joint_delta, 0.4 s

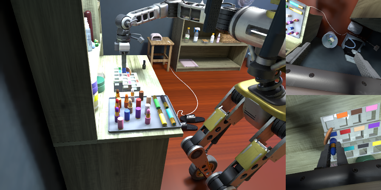R joints 96 67 -107 85 -86 79 -152, 461 -420 85, 0 0 -100, 17 98 0, 15. L joints 134 37 -106 72 -60 110 -144, 460 241 407, 0 0 -100, 0 100 0, 110. Torso joints 332. Base. Camera 680 458 469, -30 -79 -53, -94 33 5

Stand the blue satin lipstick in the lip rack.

R502494474496505476500495 L500501500501500499500500 B500500500
